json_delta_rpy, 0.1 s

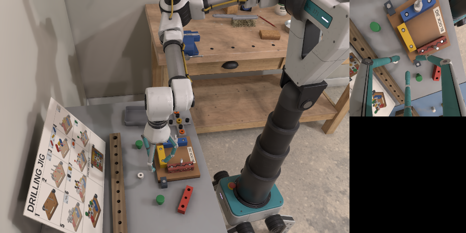R 526 47 91, 1 0 -100, -48 88 0, 52, tips 0 -32 199, 28 16 199, -28 16 199. Camera 660 639 944, -21 -67 -72, -97 25 5

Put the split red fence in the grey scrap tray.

{"arm": {"position": {"x": -19.7, "y": 2.0, "z": -0.9}, "rotation": {"roll": -0.1, "pitch": 0.4, "yaw": -5.1}}}
